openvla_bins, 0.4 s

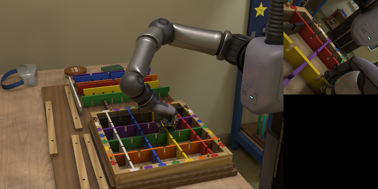R 75 110 1180, 8 91 41, 96 -18 21, 3, tips 13 31 104, 22 46 107, 6 46 106, -8 30 52. Base. Camera 636, 0 -92 -40

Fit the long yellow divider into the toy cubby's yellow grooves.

128 128 128 128 128 128 38 128 124 128 128 132 128 128 133 128 128 128 128 128 128 128
